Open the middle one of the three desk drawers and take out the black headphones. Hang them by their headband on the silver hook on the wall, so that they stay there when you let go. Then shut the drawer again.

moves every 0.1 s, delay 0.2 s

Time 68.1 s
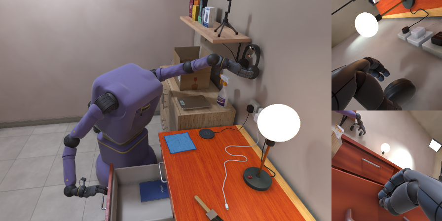C533 R415766437581557512558425468000t517534605i526541604m507541604e355715492 L612611521597516519481499598062t516499605i526421607m507421607e543632598

R517500504 L473485480
R518500504 L475485480
R523500505 L481488485
R529500506 L489492491
R538500508t500503499 L495496497
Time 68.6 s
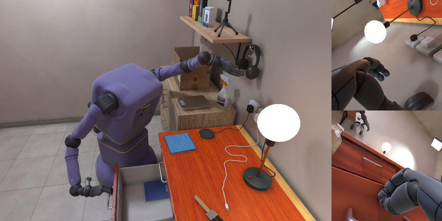C533 R423766438581557513558425468000t517533605i526541604m507541604e356716492 L598605511597516519481499598062t516499605i526421607m507421607e536627589

R545500509 L499498500
R550500510
R550499510
R550499510 L499499502
R551499510t501503499
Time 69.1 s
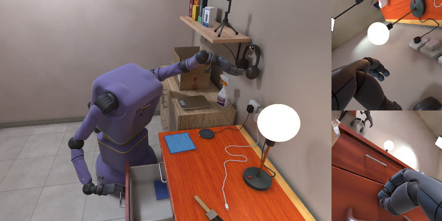C533 R444766441581557513558425468000t517533605i526541604m507541604e362721492 L597603509597516519481499598062t516499605i526421607m507421607e534627587

R551499510
R550499510499500500500
R549499510
R548499509i500502501m500504502e530514496
R542499508e529513497
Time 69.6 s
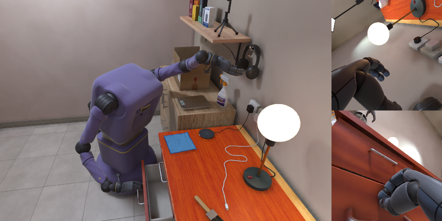C533 R469766445581558512558425469000t517533605i526541604m507541604e374728489 L596603509597516519481499598062t516499605i526421607m507421607e535627587

R535499507t500503499
R531499507
R529499506
R526499506
R522499505
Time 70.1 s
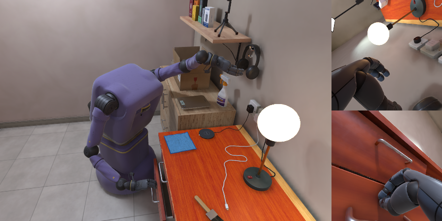C533 R488766448581558512558425469000t517533605i526541604m507541604e385732487 L596603509597516519481499598062t516499605i526421607m507421607e535627587

R519499504
R516499504
R513499503
R510499503
R509499503
